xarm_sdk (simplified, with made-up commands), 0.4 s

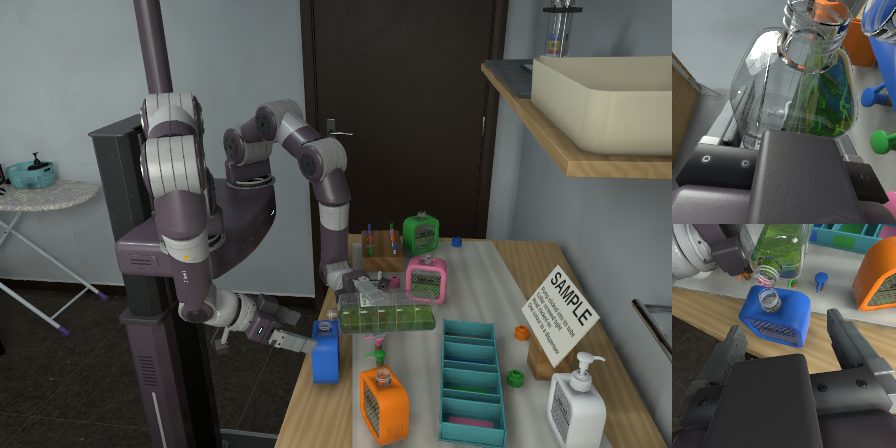R 286 -233 136, 72 44 -54, 52 -85 -1, 94. L 437 -185 152, 54 -84 1, 4 1 -100, 72. Base. Camera 518 -1069 742, -16 90 -40, 99 17 -3
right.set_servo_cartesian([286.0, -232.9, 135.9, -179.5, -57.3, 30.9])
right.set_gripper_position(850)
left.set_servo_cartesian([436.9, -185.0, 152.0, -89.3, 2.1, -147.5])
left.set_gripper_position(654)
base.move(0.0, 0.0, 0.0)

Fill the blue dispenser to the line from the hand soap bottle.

right.set_servo_cartesian([285.9, -233.0, 136.0, -179.4, -57.4, 30.8])
left.set_servo_cartesian([438.7, -185.0, 156.3, -88.6, 4.0, -147.4])
left.set_gripper_position(572)
